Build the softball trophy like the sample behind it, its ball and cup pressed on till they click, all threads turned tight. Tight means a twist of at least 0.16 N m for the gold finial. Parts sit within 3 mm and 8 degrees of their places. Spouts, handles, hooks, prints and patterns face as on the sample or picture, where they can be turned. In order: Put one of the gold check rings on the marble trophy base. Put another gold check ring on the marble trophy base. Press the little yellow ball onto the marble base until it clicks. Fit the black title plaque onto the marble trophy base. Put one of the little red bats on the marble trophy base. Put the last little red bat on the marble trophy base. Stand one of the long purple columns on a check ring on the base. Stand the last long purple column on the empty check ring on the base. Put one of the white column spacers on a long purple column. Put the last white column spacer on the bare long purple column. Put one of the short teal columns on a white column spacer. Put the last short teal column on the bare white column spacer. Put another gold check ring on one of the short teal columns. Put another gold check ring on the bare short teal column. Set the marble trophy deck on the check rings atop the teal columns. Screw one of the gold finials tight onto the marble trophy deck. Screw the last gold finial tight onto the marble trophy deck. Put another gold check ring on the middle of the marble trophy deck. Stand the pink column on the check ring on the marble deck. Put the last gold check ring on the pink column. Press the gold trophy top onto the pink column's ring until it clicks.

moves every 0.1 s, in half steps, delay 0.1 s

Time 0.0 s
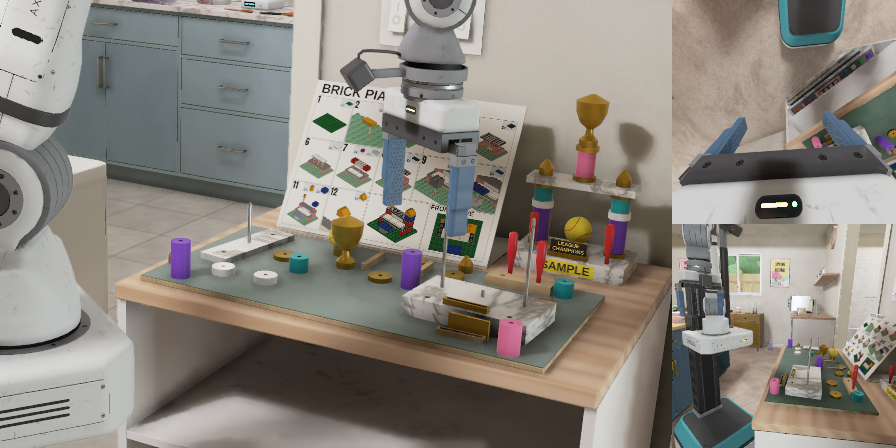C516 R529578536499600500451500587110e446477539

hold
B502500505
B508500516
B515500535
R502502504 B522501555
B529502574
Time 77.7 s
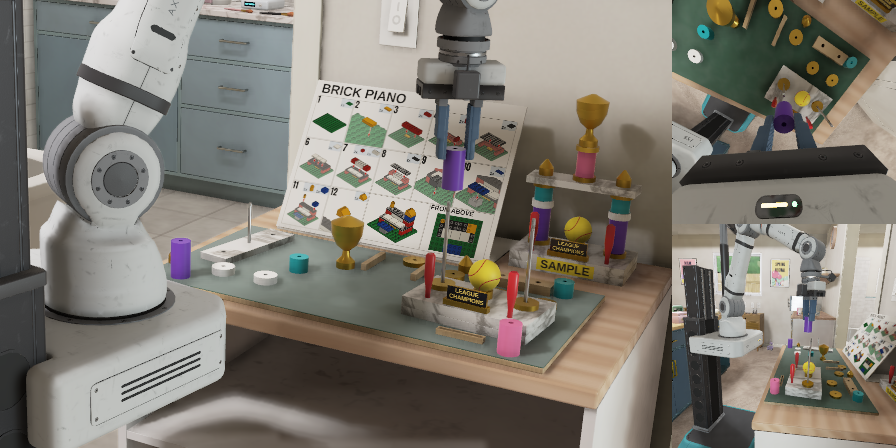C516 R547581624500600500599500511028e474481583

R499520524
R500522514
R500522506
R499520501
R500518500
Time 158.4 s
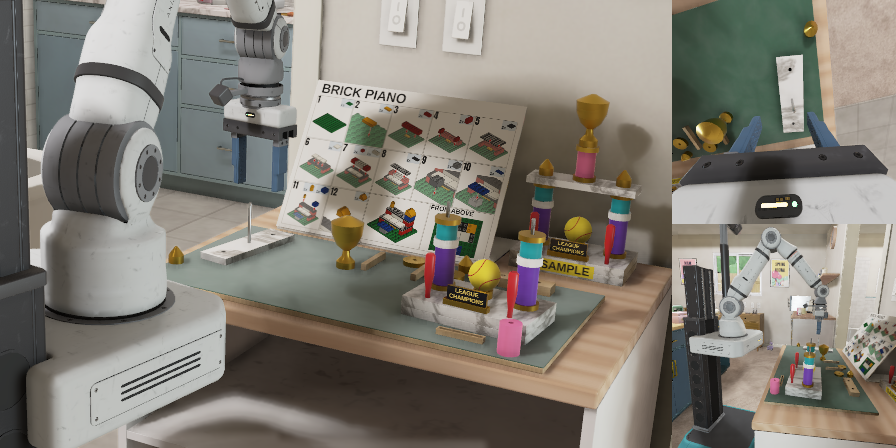C516 R477610681501600499418501558065e455489615

R496514504
R500504500
R500500500
hold
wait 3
R500510500
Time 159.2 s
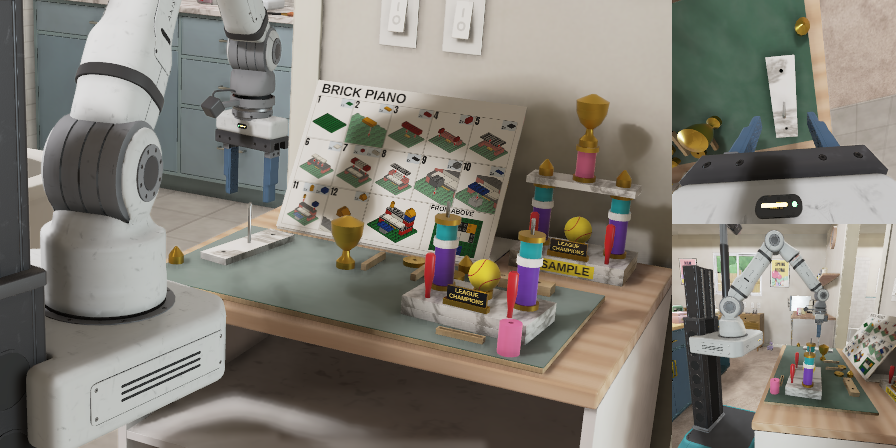C516 R474614683500600500418500558065e455491618

R500522500
R500542500
R500556500
R500564500
R500564500
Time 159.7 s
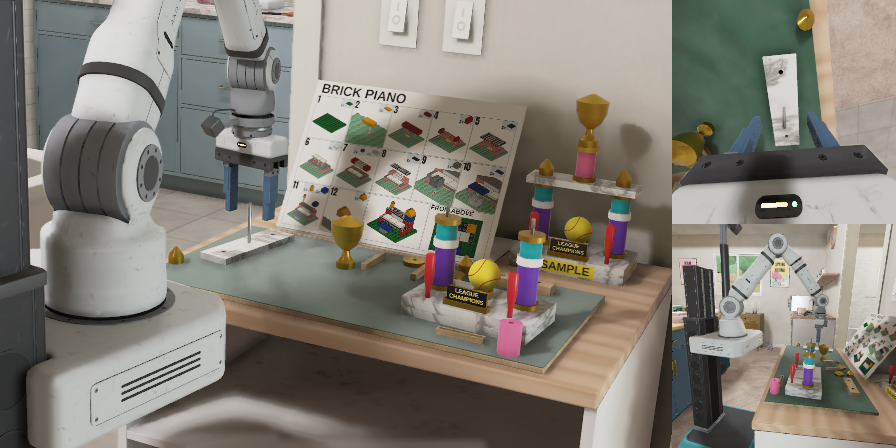C516 R474623683500600500418500558065e456494622

R500556500
R500544500
R500530500
R500520500
hold
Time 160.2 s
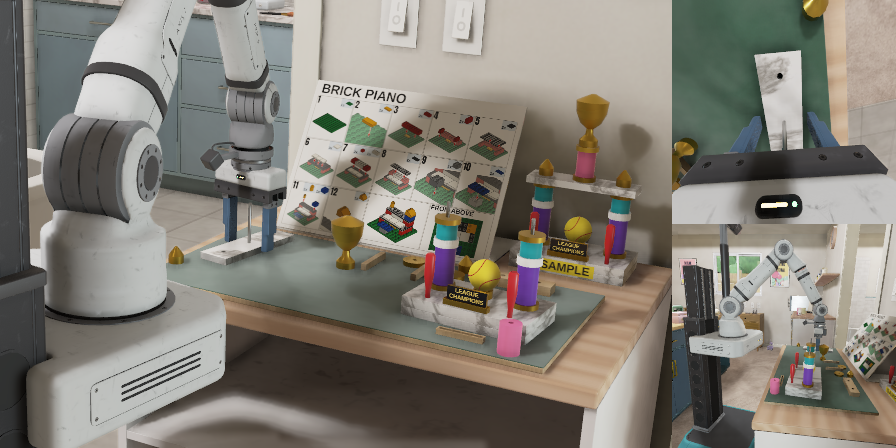C516 R474635683500600500418500558065e458501629

hold
hold
R500500500500500500476
hold
hold
hold
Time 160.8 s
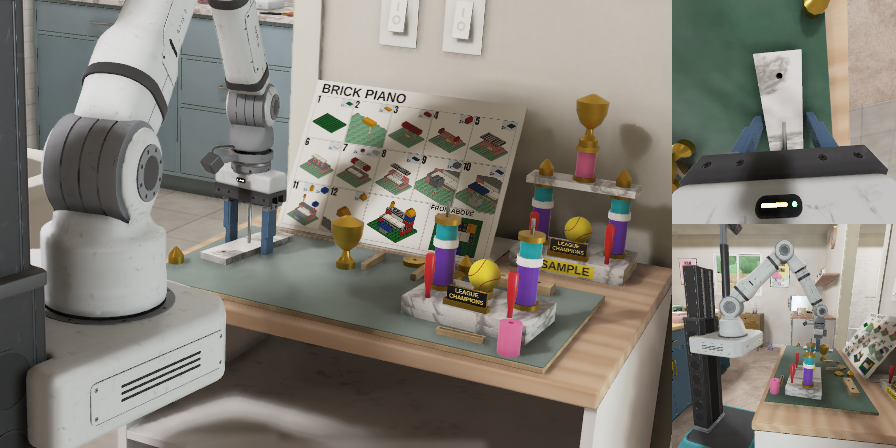C516 R474636683500600500418500558058e459501630

hold
hold
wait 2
R501484499
R506466497500502500500
R522442485500506500500
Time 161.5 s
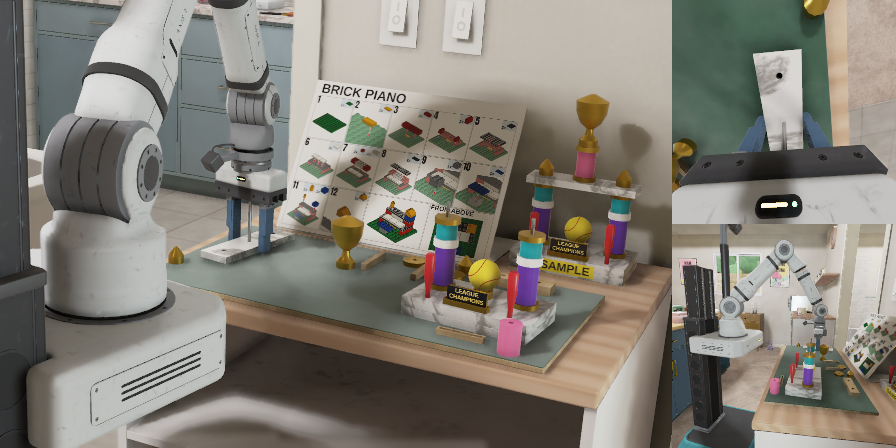C516 R475634683500600500418500558051e458501630

R540426475500512500500
R561424464500522500500
R572430458500532500500
R574442457500538500500
R572448458500540500500
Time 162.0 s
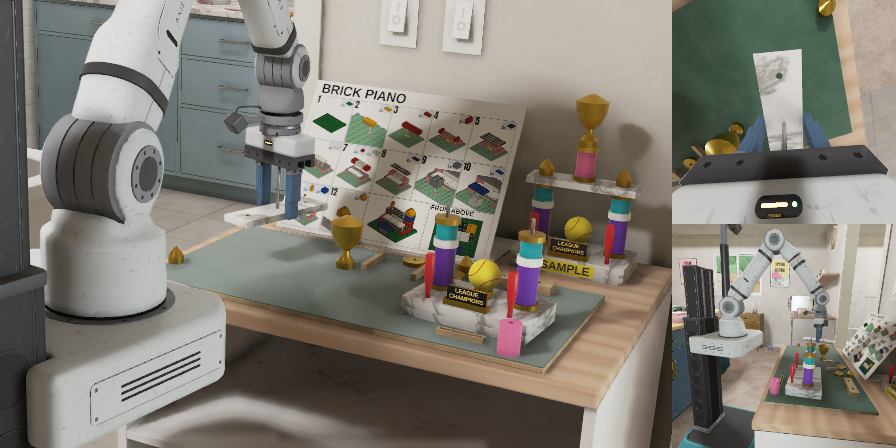C516 R488617676500600500430500571051e461492617

R570456458500542500500
R572458458500542500500
R572460458500542500500
R572462458499540499500
R574464457499540499500
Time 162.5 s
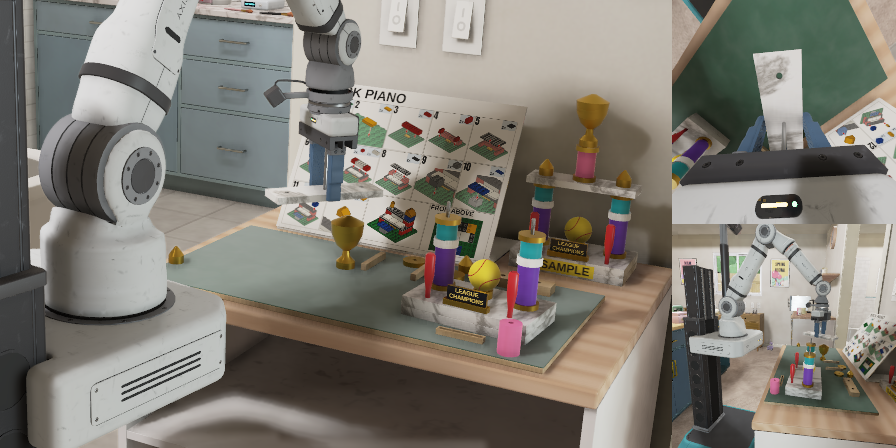C516 R506607665500600501460499592051e466487606

R574466457500540500500
R575466458500542500500
R575468458500542500500
R577470457500542500500
R577470454500540500500
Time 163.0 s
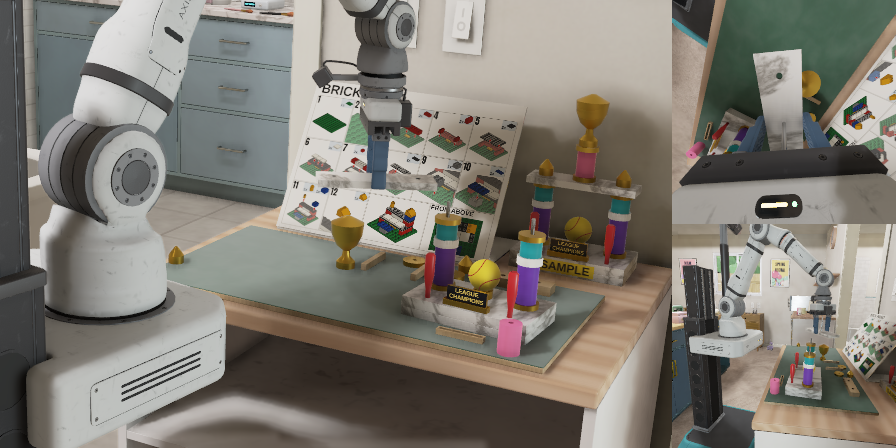C516 R524598654500600500495500600051e471486599

R577470454499540499500
R575474455499540499500
R578476458500542500500
R581476455500542500500
R585478451500538500500
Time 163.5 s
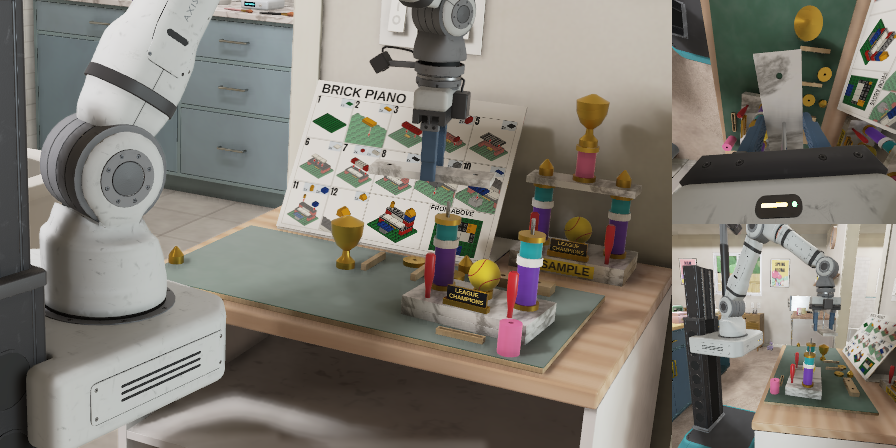C516 R544592643500600500531500595051e478486594

R588480448500532500500
R585486451500524500500
R572496458499516499500
R547506473
R525510485
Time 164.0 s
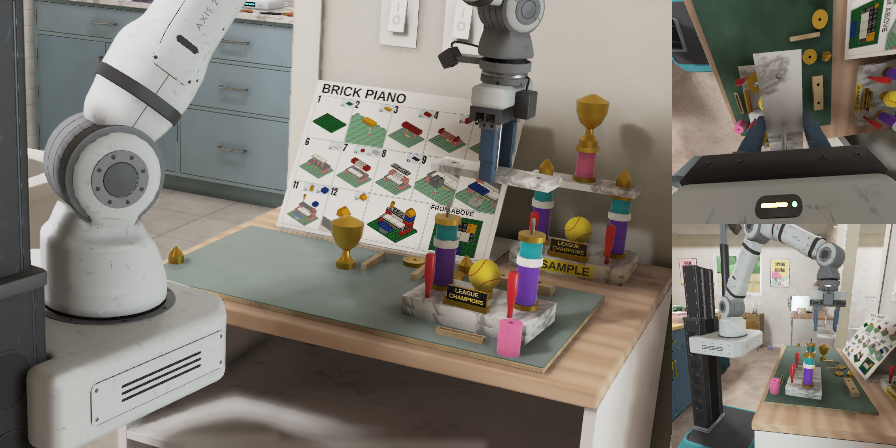C516 R564589631500600500552500586051e488490590

R511506494
hold
hold
hold
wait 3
R493500487
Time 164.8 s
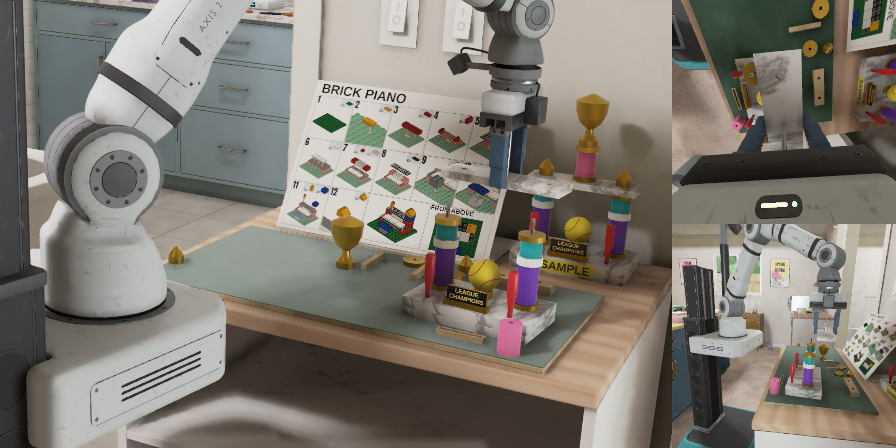C516 R566590630500600500552500586051e491492590

R484502474
R475506460
R472510454500502500500
R479514464
R490514479
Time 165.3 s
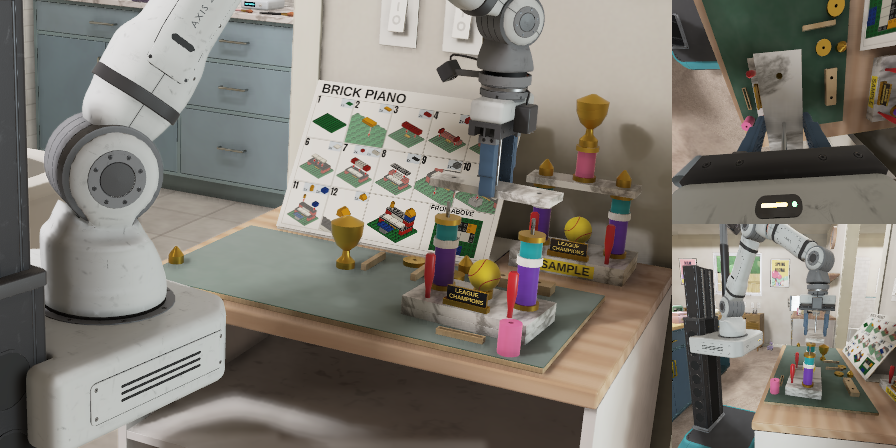C516 R561592622500600500552500585051e487489587

R496516493
R497518497
R499518499
R500518500
R501524501
